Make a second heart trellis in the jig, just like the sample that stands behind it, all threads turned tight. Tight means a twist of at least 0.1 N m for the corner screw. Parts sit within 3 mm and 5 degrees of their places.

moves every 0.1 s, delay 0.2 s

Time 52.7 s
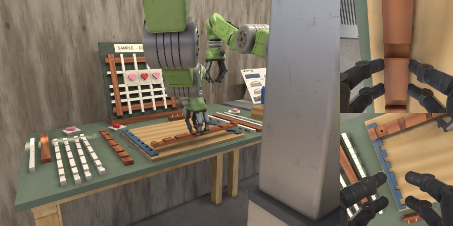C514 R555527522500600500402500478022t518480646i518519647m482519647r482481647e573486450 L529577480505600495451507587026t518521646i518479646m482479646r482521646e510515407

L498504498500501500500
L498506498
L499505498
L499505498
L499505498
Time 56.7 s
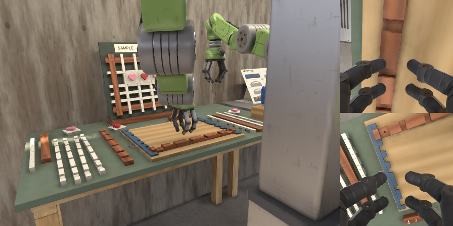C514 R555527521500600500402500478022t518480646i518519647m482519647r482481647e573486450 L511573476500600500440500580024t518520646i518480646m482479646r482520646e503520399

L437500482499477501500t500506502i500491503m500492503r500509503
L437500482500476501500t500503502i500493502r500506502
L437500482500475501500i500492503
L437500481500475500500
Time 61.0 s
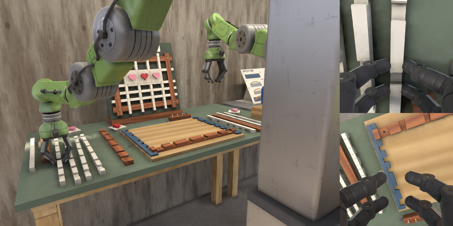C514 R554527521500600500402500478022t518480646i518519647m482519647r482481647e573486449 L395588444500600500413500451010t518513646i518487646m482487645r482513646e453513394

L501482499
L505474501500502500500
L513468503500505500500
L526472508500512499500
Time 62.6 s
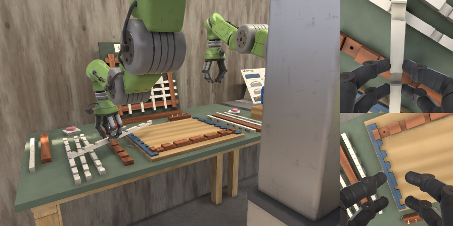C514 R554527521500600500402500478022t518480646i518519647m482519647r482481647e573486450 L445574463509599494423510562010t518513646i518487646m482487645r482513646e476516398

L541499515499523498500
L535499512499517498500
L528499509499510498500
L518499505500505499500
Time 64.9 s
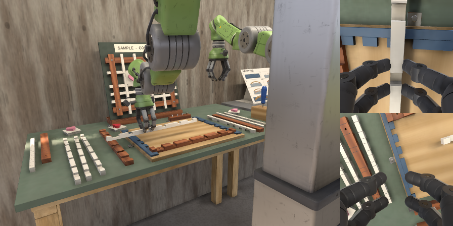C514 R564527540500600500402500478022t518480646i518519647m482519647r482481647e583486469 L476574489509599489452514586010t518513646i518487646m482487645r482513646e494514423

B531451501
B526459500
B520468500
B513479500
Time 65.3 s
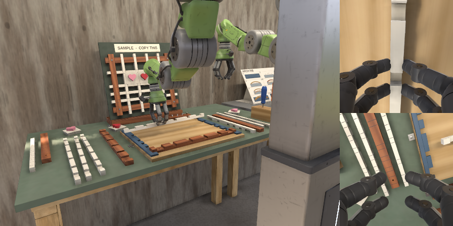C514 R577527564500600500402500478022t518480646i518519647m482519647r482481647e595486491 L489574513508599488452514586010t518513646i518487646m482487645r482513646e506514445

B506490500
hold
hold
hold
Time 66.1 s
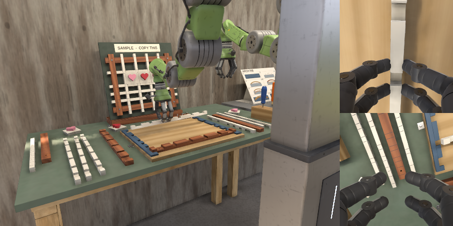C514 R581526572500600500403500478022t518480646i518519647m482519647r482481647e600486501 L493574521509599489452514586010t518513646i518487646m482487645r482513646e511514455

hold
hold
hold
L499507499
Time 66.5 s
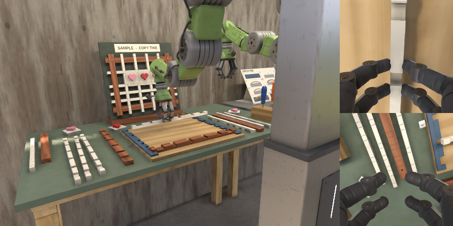C514 R582527574500600500402500478022t518480646i518519647m482519647r482481647e600486501 L494574522509599488452514586010t518513646i518487646m482487645r482513646e511514455

L499513500
L499511500
hold
hold
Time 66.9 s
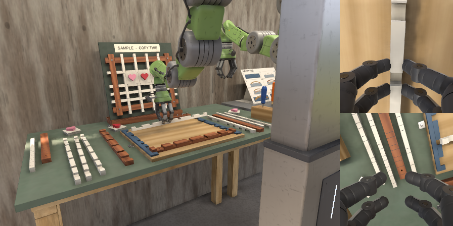C514 R582527573500600500402500478022t518480646i518519647m482519647r482481647e600486501 L493577522509599488452514586010t518513646i518487646m482487645r482513646e511515455

hold
hold
hold
L501504499
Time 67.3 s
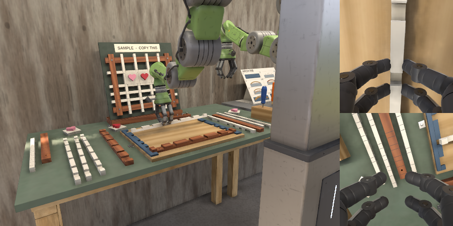C514 R582527573500600500402500478022t518480646i518519647m482519647r482481647e600486501 L493578522509599489452514586010t518513646i518487646m482487645r482513646e511515455

L502509499
L501510499
L500506499500499500500
L499504498
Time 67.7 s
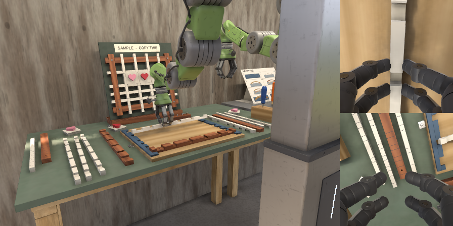C514 R582527573500600500402500478022t518480646i518519647m482519647r482481647e600486501 L494580522509599488452514586010t518513646i518487646m482487645r482513646e511516455

L499503498
L497502497
L497501497
L498501497500501501500
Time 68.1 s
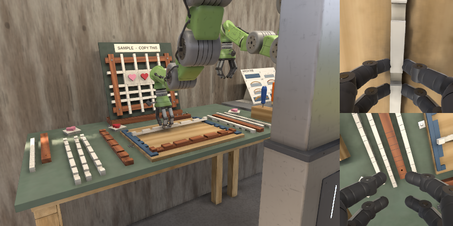C514 R582527573500600500402500478022t518480646i518519647m482519647r482481647e600486501 L493582522509599488451515586010t518513646i518487646m482487645r482513646e511516455

L499501498499501502500
L499501499
L499501500
L499501500t500481491i500528485m500526487r500473486
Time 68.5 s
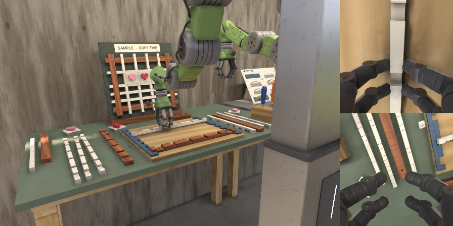C514 R582527573500600500402500478022t518480646i518519647m482519647r482481647e600486501 L493583522507599487451515586010t518513646i518487646m482487645r482513646e511516456

L499502501
L498502503
L498502503501500500500
L500502500505500503500
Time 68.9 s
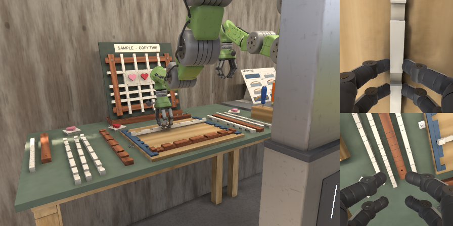C514 R582527573500600500402500478022t518480646i518519647m482519647r482481647e600486501 L493584522507599487451515586009t518513646i518487646m482487645r482513646e511515457

L501502497510500505500
L502502496510500505500t500483492i500528486m500526487r500476488
L502502496507500504500
hold
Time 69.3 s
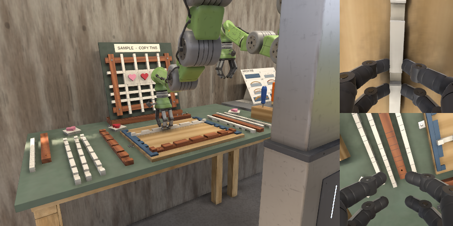C514 R582527573500600500402500478022t518480646i518519647m482519647r482481647e600486501 L493584523504600493451508587010t518512646i518486646m482486646r482512646e512518453

Lt500484492i500526487m500525488r500476488
hold
hold
Lt500492497i500514495m500513495r500488495
L500500498500500500500t500499500i500501500m500501500r500499500
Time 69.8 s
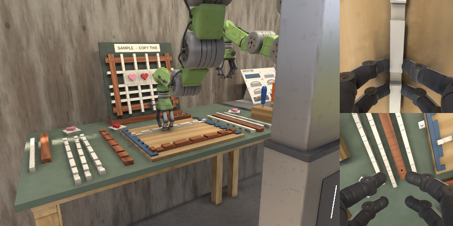C514 R582527573500600500402500478022t518480646i518519647m482519647r482481647e600486501 L493585522500600500451500587012t518514646i518486647m482485646r482514646e514522448

Lt500501500i500499500m500499500r500501500
L500500499t500501500i500498500m500498500r500501500
Lt500502499i500498499r500501499
L500497498t500502500i500498500m500498500r500502500
L500487498t500504500i500497500m500496500r500504500
L498477496500499500500t500502500i500498500m500498500r500502500
L486474489500495500500m500499500r500502500
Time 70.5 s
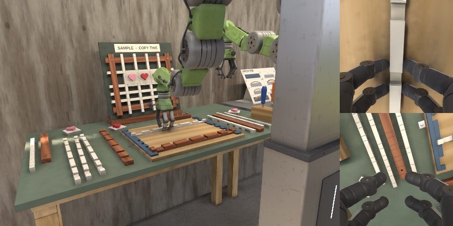C514 R582527573500600500402500478022t518480646i518519647m482519647r482481647e600486501 L493584522500600499451501587017t518516646i518483646m482483646r482515646e514521448

L473478478500490500500t500501500i500499500r500502500
L459486469500483500500
L450494462500477499500
L446498459499472499500m500499500
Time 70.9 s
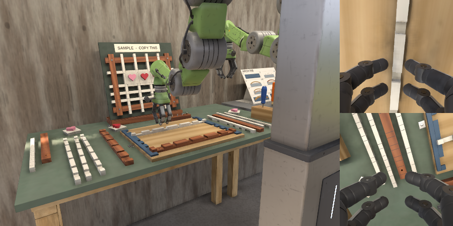C514 R582527573500600500402500478022t518480646i518519647m482519647r482481647e600486501 L486574517500600500443500582020t518518646i518481646m482481646r482518646e512521443

L445499458499470500500
L446500459499468501500
L446500459500467501500
L446500459500466500500
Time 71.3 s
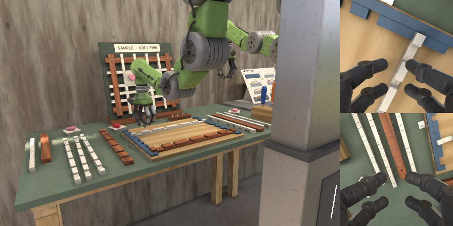C514 R581527573500600500402500478022t518480646i518519647m482519647r482481647e600486501 L464574501501600500415501553021t518519646i518481646m482481646r482519646e505523436

L446500459499467500500
L445500458499467501500
L445499458499468501500
L447500459500470501500
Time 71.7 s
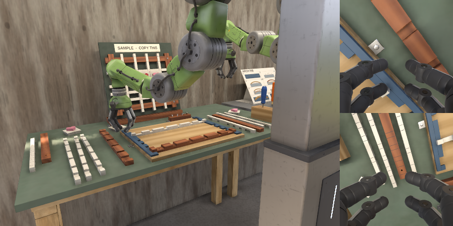C514 R582527573500600500402500478022t518480646i518519647m482519647r482481647e600486501 L444574486501600501401501514021t518519646i518481646m482480646r482519646e498523433

L449500461500473501500
L455503465500478501500
L462505471499483501500
L473510479499490501500
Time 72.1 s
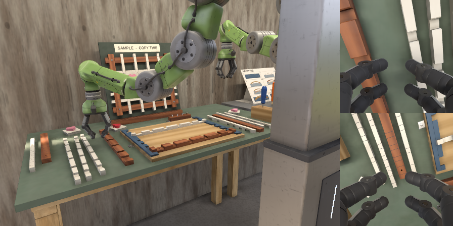C514 R581527573500600500402500478022t518480646i518519647m482519647r482481647e600486501 L419574468501600501405501467021t518519646i518481646m482480646r482519646e484519429

L483512487500495501500
L493509494500498501500
hold
hold
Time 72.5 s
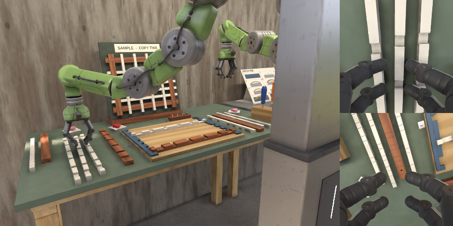C514 R581527573500600500402500478022t518480646i518519647m482519647r482481647e600486501 L409578460501600500411501455021t518519646i518481646m482480646r482519646e479517428

L502499500
hold
hold
hold
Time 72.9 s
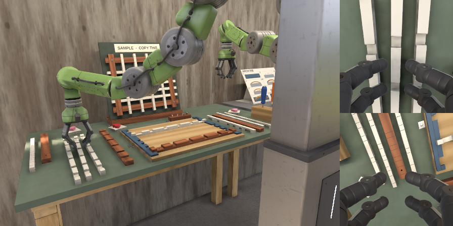C514 R581527573500600500402500478022t518480646i518519647m482519647r482481647e600486501 L409579460500600500411500455021t518519646i518481646m482480646r482519646e479517427

L502499500
hold
L502499500
hold
hold
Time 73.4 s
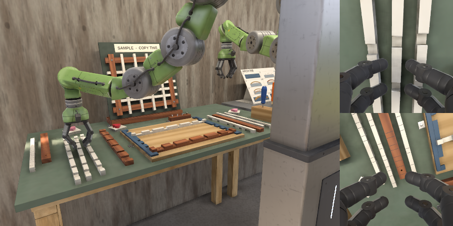C514 R581527573500600500402500478022t518480646i518519647m482519647r482481647e600486501 L409579460500600500411500455021t518519646i518481646m482480646r482519646e479518427

L501507499
L501515498
L502518498
L501514499
L501510499
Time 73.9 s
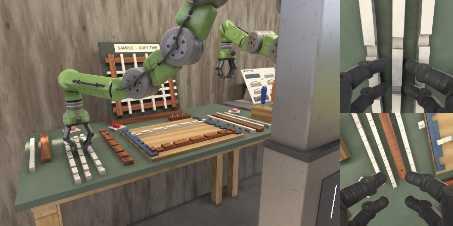C514 R581527573500600500402500478022t518480646i518519647m482519647r482481647e600486501 L409583460500600500411500455021t518519646i518481646m482480646r482519646e479518427

L501507499t500499500i500502500m500502500r500498500
L501504499t500496500i500504500m500504500r500496500
Lm500503501
Li500504500m500503501r500496500
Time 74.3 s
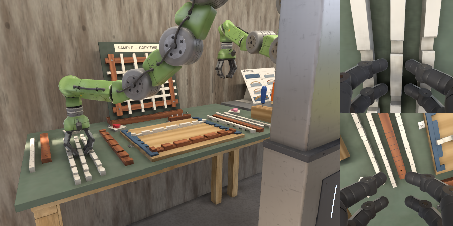C514 R581527573500600500402500478022t518480646i518519647m482519647r482481647e600486501 L409588460500600500411500455020t518518646i518482646m482482646r482518646e479519427

Lt500496500i500504500m500503501r500496500
Lt500501500i500504500m500499500r500496500
Lt500492497i500513495m500513495r500487495
Lt500483491i500526486m500526486r500475487
Lt500477488i500532481m500532481r500469481
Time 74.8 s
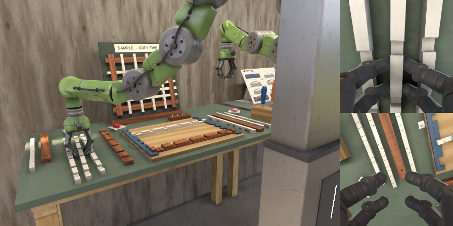C514 R581527573500600500402500478022t518480646i518519647m482519647r482481647e600486501 L409588460500600500411500455013t518515646i518486647m482486646r482514647e479519427

Lt500479489i500529483m500529483r500470483
L501498499m500529484
L501494499t500479489i500531482m500531482r500469482
L501485499
L503476500
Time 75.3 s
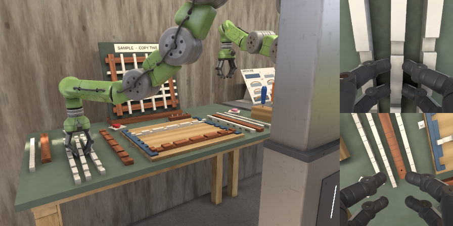C514 R581527573500600500402500478022t518480646i518519647m482519647r482481647e600486501 L409588460500600500411500455009t518513645i518487646m482487645r482513645e479519427

L512470504500502500500
L524468509500506499500
L541476515501513498500
L555487520501519498500
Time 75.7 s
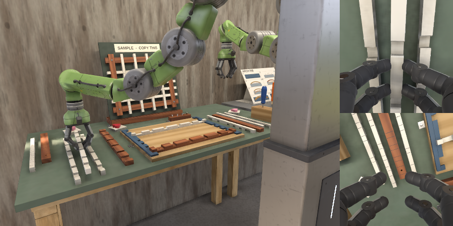C514 R581527573500600500402500478022t518480646i518519647m482519647r482481647e600486501 L412579461500600500410500456009t518513645i518487646m482487645r482513645e483519427

L563496522500523498500
L565498523500525497500
L565499523501528496500
L564500523501530496500
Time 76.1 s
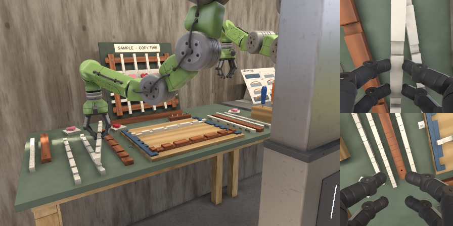C514 R581527573500600500402500478022t518480646i518519647m482519647r482481647e600486501 L434574469501600501402501482009t518513645i518487646m482487645r482513645e498524426

L564500524500531496500
L564500524499531496500
L565500524499531496500
L565500523500531496500
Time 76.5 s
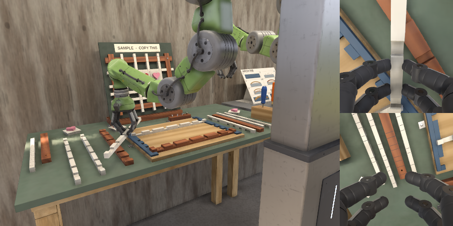C514 R581527573500600500402500478022t518480646i518519647m482519647r482481647e600486501 L460573479506600499403506523009t518513645i518487646m482487645r482513645e510526424

L565499523500531496500
L565499523499529496500
L564500523499527497500
L562501523499524497500
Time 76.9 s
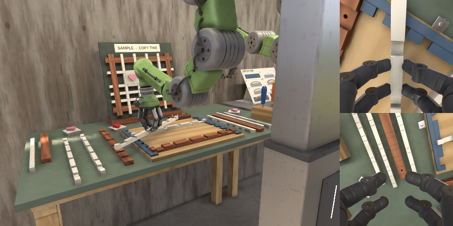C514 R582527573500600500402500478022t518480646i518519647m482519647r482481647e600486501 L486573488508600495422510562009t518513645i518487646m482487645r482513645e517525425

L555502520499520498500
L547504516499516498500
L535508511500510498500
L524510508501506499500
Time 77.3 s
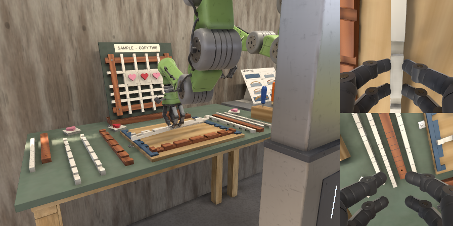C514 R582527573500600500402500478022t518480646i518519647m482519647r482481647e600486501 L509574497508599490445513583009t518513645i518487646m482487645r482513645e522524430

L512507503501502499500
L504503500
hold
hold
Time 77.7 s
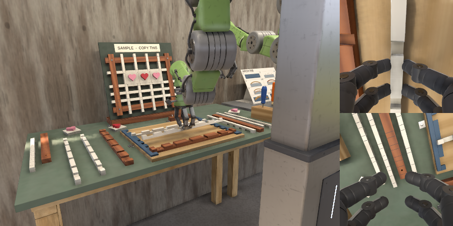C514 R582527573500600500402500478022t518480646i518519647m482519647r482481647e600486501 L518577500508599489452514586009t518513645i518487646m482487645r482513645e523526431

L500499499
hold
L499499499
L499499498
hold
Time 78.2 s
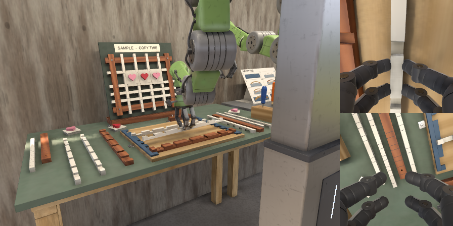C514 R582527573500600500402500478022t518480646i518519647m482519647r482481647e600486501 L518577500509599489451514586009t518513645i518487646m482487645r482513645e523526431

hold
hold
L500505499
L500510499
L499510499
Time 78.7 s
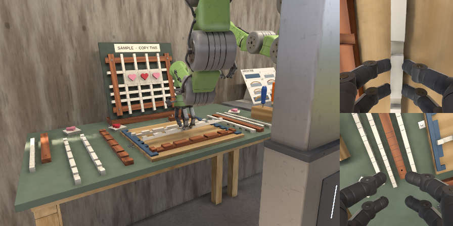C514 R582527573500600500402500478022t518480646i518519647m482519647r482481647e600486501 L518578500509599489452514586009t518513645i518487646m482487645r482513645e523526431

L499507499
L499505499500500500500i500532481
L499503498
L498502497500500501500
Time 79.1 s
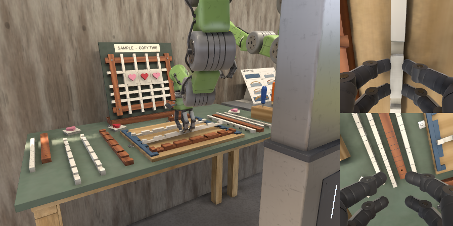C514 R582527573500600500402500478022t518480646i518519647m482519647r482481647e600486501 L517582500509599489451514586009t518513645i518487646m482487645r482513645e523527430

L497501497
L498502498499501501500
L499502498499501501500
L499502499m500532482r500468481
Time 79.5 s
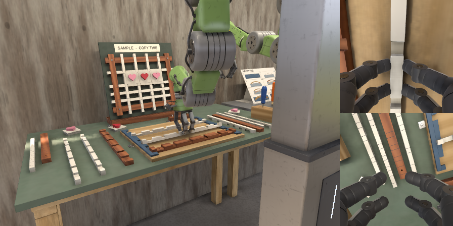C514 R582527573500600500402500478022t518480646i518519647m482519647r482481647e600486501 L517583500508599489451514586009t518513645i518487646m482487645r482513645e523527430

L499502500500500501500
L499502501
L498502502500500500500
L498502503
